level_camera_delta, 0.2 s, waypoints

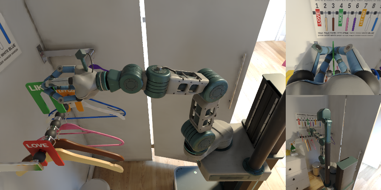R -319 332 473, -100 4 2, 5 71 71, 7, tips 0 -13 156, 12 0 156, 0 13 157, -12 0 157. Base. Camera 1767, -5 64 77, 100 8 0

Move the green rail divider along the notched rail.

R500508500499500500493t500512494i477501485m499475485r525501484 B500500500
